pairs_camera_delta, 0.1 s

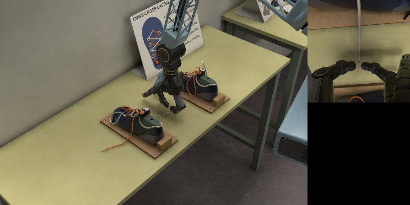R 65 22 1641, 0 77 64, -64 -49 59, 13, tips 0 -19 158, 30 122 159, 0 17 160, -30 122 159. Base. Camera 1087, -2 -77 -63

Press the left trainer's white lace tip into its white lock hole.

position x=-11 y=+17 z=+5 rotation rx=+0.0 ry=-1.3 rz=-1.1 grip=-1 thumb thumb_x=+0 thumb_y=+0 thumb_z=+0 index index_x=+0 index_y=+4 index_z=-4 middle middle_x=+0 middle_y=+0 middle_z=+0 ring ring_x=+0 ring_y=+3 ring_z=-3 | base forward=+0 left=+0 turn_left=+0.0
